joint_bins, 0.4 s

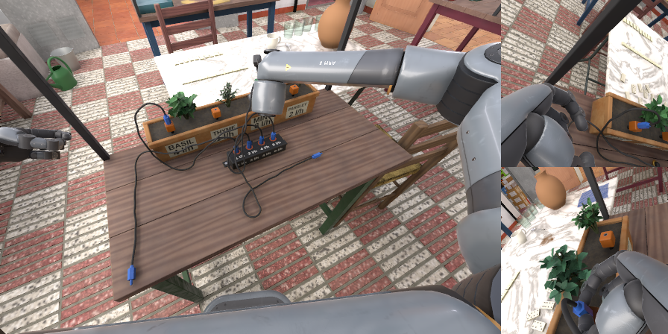R joints 86 52 -86 92 -140 64 -9, 707 -85 930, 71 48 -52, 39 -88 -27, 2, tips 16 32 107, 25 56 110, 6 45 63, -14 43 56. L joints 107 130 -128 112 -38 43 -142, 466 350 1006, 17 -91 -37, -71 -37 60, 13, tips 17 -26 108, 26 -67 108, 6 -44 75, -13 -40 66. Torso joints 584. Base. Camera 123 -6 1330, 60 -6 -80, -10 -100 0

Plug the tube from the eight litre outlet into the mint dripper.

129 128 128 129 129 129 127 0 125 118 133 128 138 136 128 128 128 128 128 128 128 128 128 128 128 128 128 36 128 128 128 128 128 128 128 128 128 128 128 128 128 128 128 128
